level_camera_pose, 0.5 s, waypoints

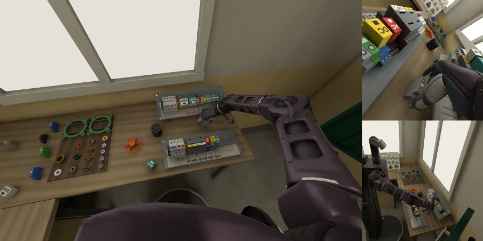R 134 621 410, -2 99 17, -100 0 -10, 44, tips 12 0 104, 13 78 106, 5 37 62, -8 34 56, -18 33 50. Base. Camera 665, 0 83 56, 100 0 0
R534655353498599517400500490044t500500500i500500500m500500500r500500500l500500500 B500500500

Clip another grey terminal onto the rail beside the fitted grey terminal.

R534655353498599517400500490025t500514500i500487500r500500499
